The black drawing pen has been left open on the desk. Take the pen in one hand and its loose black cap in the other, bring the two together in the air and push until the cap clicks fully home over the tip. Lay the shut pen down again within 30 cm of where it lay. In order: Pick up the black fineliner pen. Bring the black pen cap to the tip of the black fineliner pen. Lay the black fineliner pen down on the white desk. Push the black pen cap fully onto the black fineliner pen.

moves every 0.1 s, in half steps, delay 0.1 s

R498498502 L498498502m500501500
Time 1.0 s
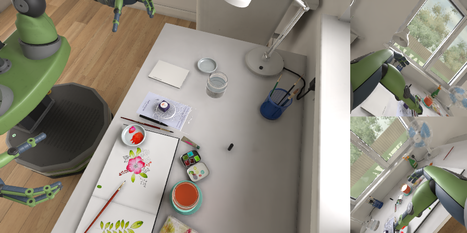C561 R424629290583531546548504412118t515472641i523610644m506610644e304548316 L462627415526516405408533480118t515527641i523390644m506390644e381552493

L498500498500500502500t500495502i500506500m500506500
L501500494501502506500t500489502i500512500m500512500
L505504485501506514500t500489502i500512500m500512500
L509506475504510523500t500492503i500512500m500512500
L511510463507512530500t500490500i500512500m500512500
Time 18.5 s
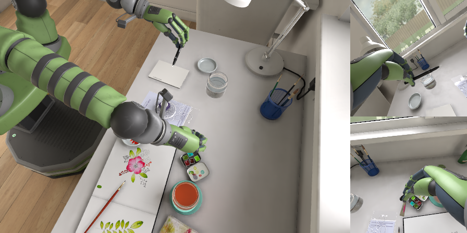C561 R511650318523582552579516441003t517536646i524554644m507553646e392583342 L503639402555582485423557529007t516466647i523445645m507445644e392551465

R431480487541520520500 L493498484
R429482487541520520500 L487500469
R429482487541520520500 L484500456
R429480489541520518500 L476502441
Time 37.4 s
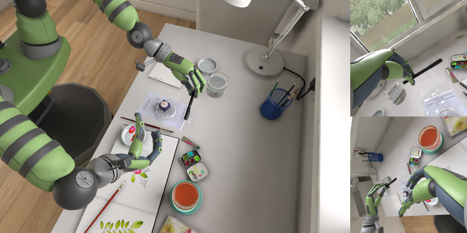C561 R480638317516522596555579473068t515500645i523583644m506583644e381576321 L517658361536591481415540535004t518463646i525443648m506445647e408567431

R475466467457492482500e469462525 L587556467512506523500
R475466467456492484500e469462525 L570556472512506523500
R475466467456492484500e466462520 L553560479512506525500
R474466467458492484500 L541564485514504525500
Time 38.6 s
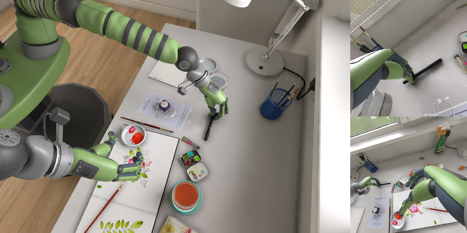C561 R468626298522576561577525441068t515500645i523583644m506583644e359556329 L536682354509599494410511543004t518463646i525443648m506445647e422607403

R489488492485498493500
hold
hold
hold
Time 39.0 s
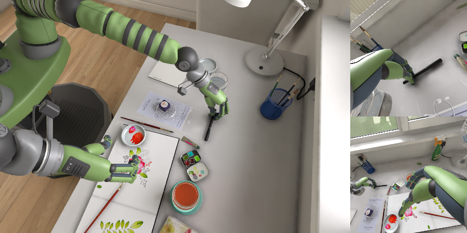C561 R467624296524580554579517441068t515500645i523583644m506583644e355553330 L536682354509599494411511543004t518463646i525443648m506445647e422608403

Lt502478497i497513496
L498498502t501489499i499506498m500506498
Lt500501500i500500499m500499500
L498496502i500499500
L498494502t500501500i500499500m500498500
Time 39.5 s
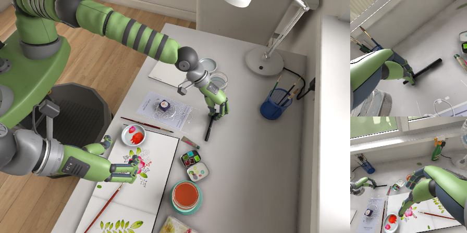C561 R467624296524580554579517441068t515500645i523583644m506583644e355553330 L536682354509599494411511543006t518464646i525442648m506445647e422607403

L500488502t500501501i499498500m500498500
L498480502t500503500i499497499m500497499
L497464504t499510501i498495498m500495498
L493448505498500498500t498515500i499493497m500492497
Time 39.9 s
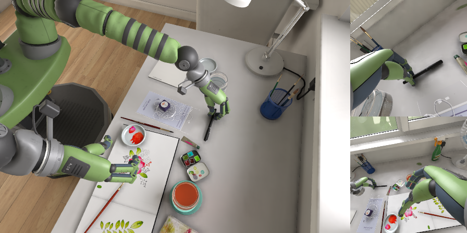C561 R467624295524580554579517441068t515500645i523583644m506583644e354553330 L536681354509599494410511543011t518467647i524440648m506441647e422607403

L485436514495500493500t498518500i499491498m500488498
L473430524490500486500t498519499i500488498m500486499
L459430535486500477500t499518498i500486499m500485499
L449434544483500472500t499514498i500488499m500489499
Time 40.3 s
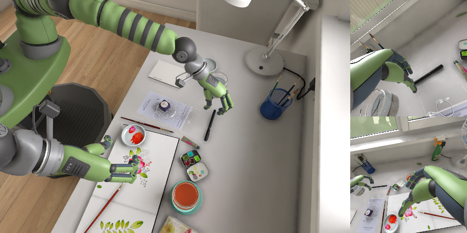C561 R467624296524580555579517441068t515500645i523583644m506583644e354553330 L534672355512599491411515543043t516487647i523429645m506428644e418598404

L448444541485500473500
R500498502 L452458538488500477500t500504499
L458464531489500480500
L460462529489500480500
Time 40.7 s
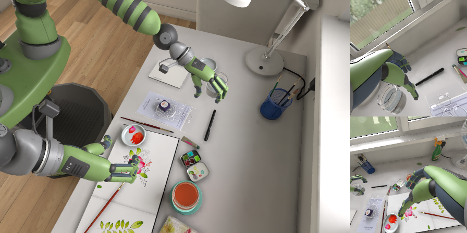C561 R467624296524580555579517441068t515500645i523583644m506583644e355553330 L527662362527595483415532541067t515500645i523417644m506418643e414577422

L455452533486500477500
L451444534485502473500
L456448531484502475500
L465458522487502481500
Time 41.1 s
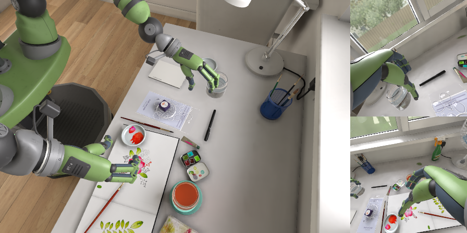C561 R467624296524580555579517441068t515500645i523583644m506583644e355554330 L521656367539589477419546538068t515500645i523417644m506417643e418570447

L479476513
hold
hold
hold
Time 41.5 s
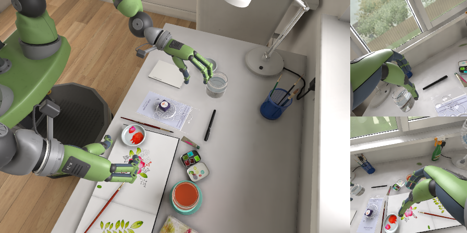C561 R467624296524580554579517441068t515500645i523583644m506583644e355554330 L517650369547584472424554536068t515500645i523417644m506417643e417568456

hold
hold
hold
hold
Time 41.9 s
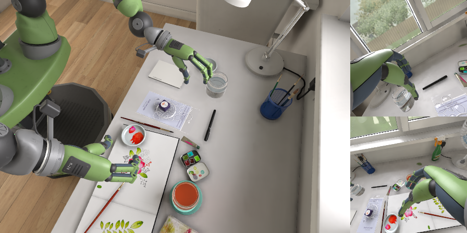C561 R467624296524580554579517441068t515500645i523583644m506583644e355554330 L517650369546584472424554536068t515500645i523417644m506417643e417568456

hold
hold
hold
hold
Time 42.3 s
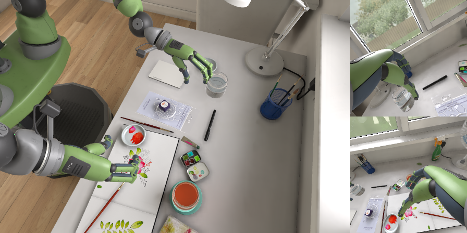C561 R467624296524580554579517441068t515500645i523583644m506583644e355554330 L517650369546584472424554536068t515500645i523417644m506417643e417568456

done
